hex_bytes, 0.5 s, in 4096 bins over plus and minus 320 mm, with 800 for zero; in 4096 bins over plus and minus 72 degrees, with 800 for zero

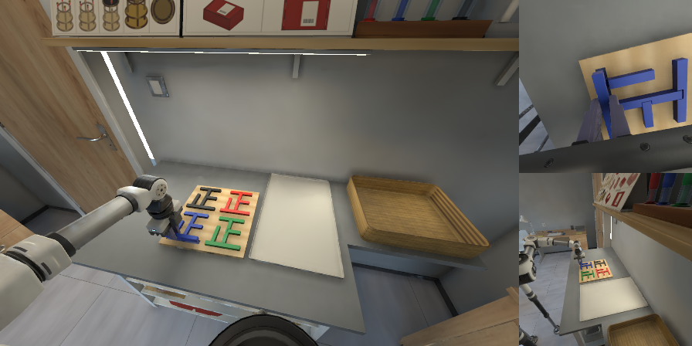R -300 549 351, 0 100 0, 18 0 98, 13. Base. Head 3 38. Camera 601, 0 62 79, 100 0 0

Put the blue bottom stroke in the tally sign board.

804807847800800800FFF800800800800800
